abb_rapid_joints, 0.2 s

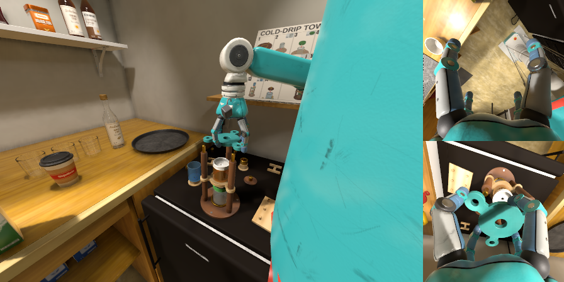R joints -4 71 3 130 75 -102 65, 280 -432 267, -1 0 -100, 88 -48 0, 107, tips 0 -59 124, 40 0 123, 0 61 123, -40 0 123. L joints 91 38 -65 86 -84 99 -23, 478 103 428, 0 0 -100, 0 -100 0, 126, tips 0 73 123, 73 0 123, 0 -73 123, -73 0 123. Torso joints 667. Base. Head -58 25. Camera 125 -78 444, 48 -77 -42, -85 -53 0
T_ROB_R: MoveAbsJ [-3.7,70.9,2.5,130.3,74.5,-101.7,65.2], vmax, fine, tool0;
T_ROB_R: g_MoveTo 107.2;
T_ROB_R: Set_thumb [0.0,-59.5,123.5];
T_ROB_R: Set_index [39.9,0.0,123.3];
T_ROB_R: Set_middle [0.0,61.1,123.5];
T_ROB_R: Set_ring [-39.5,0.0,123.1];
T_ROB_L: MoveAbsJ [90.5,38.0,-65.4,86.3,-83.9,99.0,-22.5], vmax, fine, tool0;
T_ROB_L: g_MoveTo 126.1;
T_ROB_L: Set_thumb [0.0,72.7,123.1];
T_ROB_L: Set_index [72.8,0.0,123.1];
T_ROB_L: Set_middle [0.0,-72.8,123.1];
T_ROB_L: Set_ring [-72.8,0.0,123.1];
Set_torso [666.6];
Set_base [0.0,0.0,0.0];
Set_head [-57.9,25.0];

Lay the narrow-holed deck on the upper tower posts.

T_ROB_R: MoveAbsJ [0.0,73.3,-2.4,129.0,75.3,-98.6,67.0], vmax, fine, tool0;
T_ROB_R: g_MoveTo 92.4;
T_ROB_R: Set_thumb [0.0,-48.5,124.5];
T_ROB_R: Set_index [23.9,4.0,119.3];
T_ROB_R: Set_middle [0.0,40.0,124.5];
T_ROB_R: Set_ring [-23.5,4.0,119.1];
T_ROB_L: MoveAbsJ [90.5,38.0,-65.5,86.4,-83.9,98.9,-22.5], vmax, fine, tool0;
Set_base [0.2,-0.1,0.0];
